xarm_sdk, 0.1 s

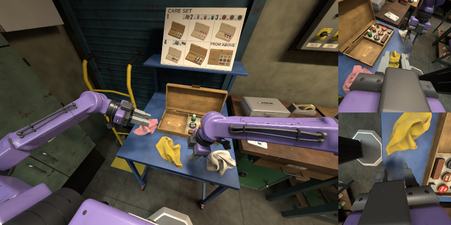R 386 -8 932, -2 22 -98, 97 24 3, 45. L 424 208 1047, 25 -85 -47, -96 -29 1, 30. Base. Camera 129 23 1411, 70 20 -69, 27 -96 0
right.set_servo_cartesian([385.8, -8.3, 931.8, 178.0, -12.5, 104.2])
right.set_gripper_position(409)
left.set_servo_cartesian([423.7, 208.0, 1047.1, 178.3, -61.8, -71.6])
left.set_gripper_position(271)
base.move(0.0, 0.0, 0.0)

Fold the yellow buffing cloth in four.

right.set_servo_cartesian([377.2, 9.0, 920.9, 179.0, -3.5, 107.6])
left.set_servo_cartesian([420.9, 228.4, 1020.3, 179.3, -65.3, -76.1])
left.set_gripper_position(307)
base.move(0.1, 0.0, 0.0)
